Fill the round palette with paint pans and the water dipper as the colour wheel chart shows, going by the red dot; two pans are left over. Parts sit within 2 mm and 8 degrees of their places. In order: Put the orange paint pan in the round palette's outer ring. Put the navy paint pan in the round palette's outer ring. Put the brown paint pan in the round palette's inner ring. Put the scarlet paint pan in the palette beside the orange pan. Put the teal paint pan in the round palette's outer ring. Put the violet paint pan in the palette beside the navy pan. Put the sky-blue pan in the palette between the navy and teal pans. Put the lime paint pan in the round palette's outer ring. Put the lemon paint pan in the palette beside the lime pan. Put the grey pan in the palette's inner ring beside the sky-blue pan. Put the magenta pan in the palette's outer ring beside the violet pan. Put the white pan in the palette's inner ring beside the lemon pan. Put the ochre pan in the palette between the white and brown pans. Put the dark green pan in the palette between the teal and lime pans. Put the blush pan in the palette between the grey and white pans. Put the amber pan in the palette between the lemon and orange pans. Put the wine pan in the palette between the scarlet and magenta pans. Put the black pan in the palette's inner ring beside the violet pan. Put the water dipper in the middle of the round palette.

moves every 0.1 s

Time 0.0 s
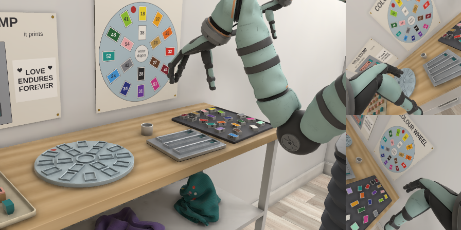C518 R572520540500600500416500555081t513490603i518589604m503590605e663486546 L515540441500600500584500445081t513510603i518411604m503410605e570557414

R500498498 L501499498
B502500495
L500498499 B508500483
R500499500 B515499468
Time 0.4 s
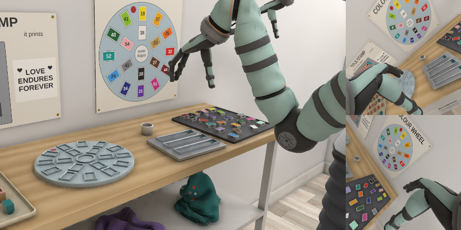C518 R575519543500600500418500558081t513490603i518589604m503590605e664486547 L514540447500600500581500442081t513510603i518411604m503410605e568557417

B520498453
B525498442
B529498437
B530498434
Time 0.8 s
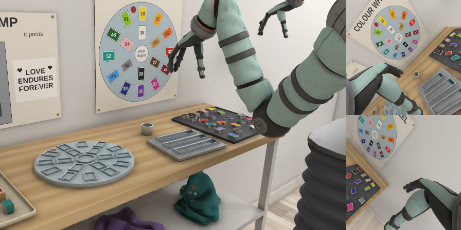C518 R589520561500600500430500572081t513490603i518589604m503590605e678486548 L512540477500600500570500428081t513510603i518411604m503410605e561557436

B528498436
B525498443
L502498497 B520498454
B514499468
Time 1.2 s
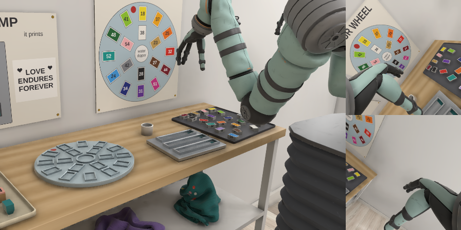C518 R606520574500600499443500582081t513490603i518589604m503590605e693486546 L517541504500600499557500418081t513510603i518411604m503410605e558557456

B507500484
hold
hold
hold
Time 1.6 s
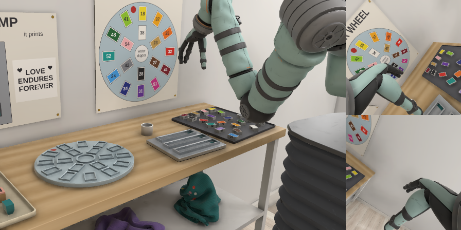C518 R608519574500600500444500583081t513490603i518589604m503590605e695486545 L517540505500600500556500417081t513510603i518411604m503410605e558557460

hold
hold
hold
hold
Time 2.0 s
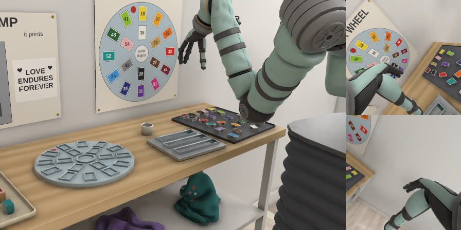C518 R608520575500600500444500583081t513490603i518589604m503590605e695486545 L517540506500600500556500417081t513510603i518411604m503410605e558557460

hold
L501500499t500497501i500503501m500504500
L502501500t500491501i500509501m500509500e493504494
L504503502500501500500t500488501i500511501m500512500e490506491
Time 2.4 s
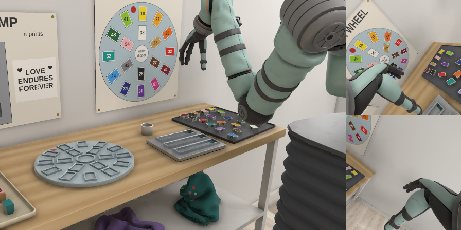C518 R608520575500600500444500583081t513490603i518589604m503590605e695486545 L518541506500600500556500417075t513504605i518418606m503417605e557558459

L506506504t500488500i500512500m500512500e489508488
L508509505501501500500t500489500i500510500m500512500e485509483
L510512506501502500500t500489500i500511500m500512500e480510479
L512515509501503500500t500487500i500511500m500512500e476509477
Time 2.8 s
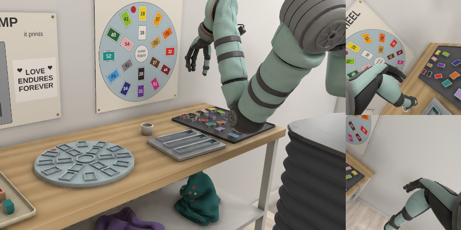C518 R608520575500600500444500583081t513490603i518589604m503590605e695486545 L522546510499600500554501416046t513490605i518432606m504432605e550562452

L514517511501503500500t500488500i500511500m500512500e474506476
L516520512501503500500t500491500i500505500m500505500e471503475
L517522512502503499500t500497500i500505500m500504500e469500476
L517525512502503499500t500499499i500503499e474498480
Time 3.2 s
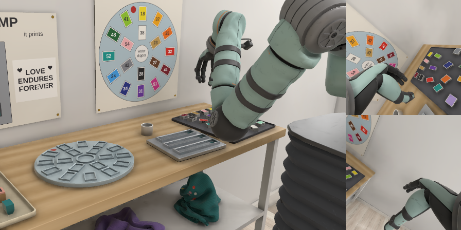C518 R608520575500600500444500583081t513490603i518589604m503590605e695486545 L530556515498600501550502413028t513481605i518440606m504440605e538563442

L517527512501503500500t501491498i500509498m500505499e486500485
L517528513501504500500t500498500i500502500m500501500
L517527513502504499500t500492498i500505499m500502499e504505494
L517525512502503499500t499503501i500497501m500499500e507505496
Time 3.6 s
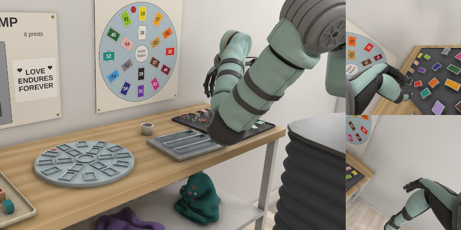C518 R608520575500600500444500583081t513490603i518589604m503590605e695486545 L538569521499600502546502411018t513475603i518446604m504443605e536564438

L517523512502503500500
L515521511501503500500
L512518509501502500500
L510515507501502500500
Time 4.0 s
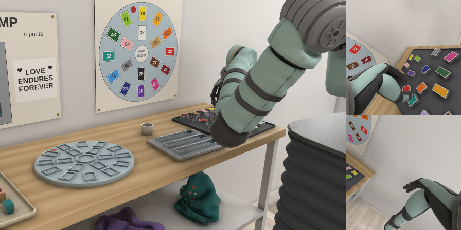C518 R608520575500600500444500583081t513490603i518589604m503590605e695486545 L544579526498600503543503410024t512479605i518442605m504442605e537565437

L508512505501502500500
L505509504
L503507502
L502504500
